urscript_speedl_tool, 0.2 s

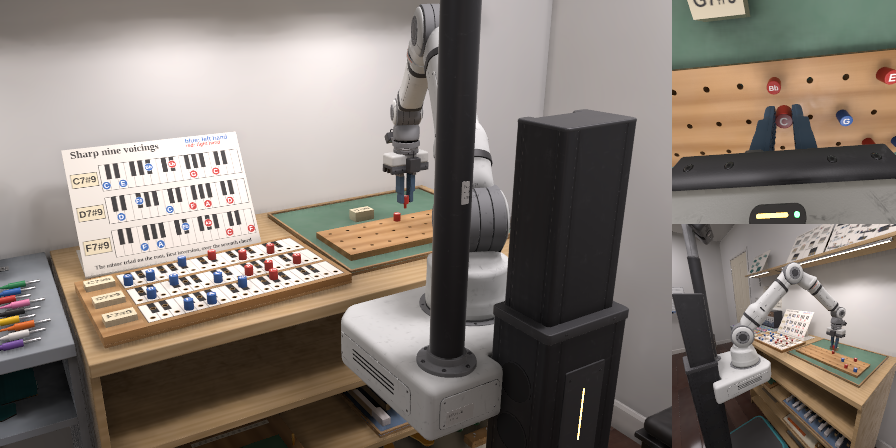R 170 496 1628, 0 100 0, 88 0 47, 17. Base. Camera 586, -1 33 94, 100 2 0

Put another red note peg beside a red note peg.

speedl(in_tool([-0.102, -0.200, -0.011, 0.01, -0.01, -0.02]), a=5)
rq_move(254)
set_base([0.000, 0.000, 0.00])
